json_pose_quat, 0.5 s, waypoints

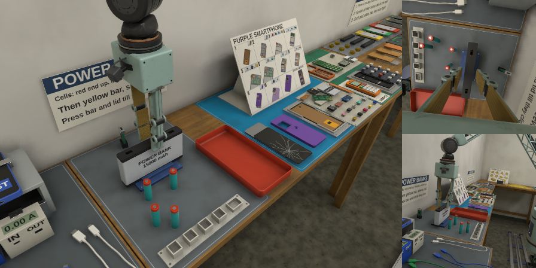R 768 459 128, 0 0 -100, 100 -1 0, 46. Camera 249 767 597, 58 -54 -61, -67 -74 3
{"arm": {"position": [0.768, 0.459, 0.128], "rotation": [0.000, 0.710, 0.704, -0.001], "gripper": 0.046}}

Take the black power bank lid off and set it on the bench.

{"arm": {"position": [0.768, 0.458, 0.128], "gripper": 0.002}}
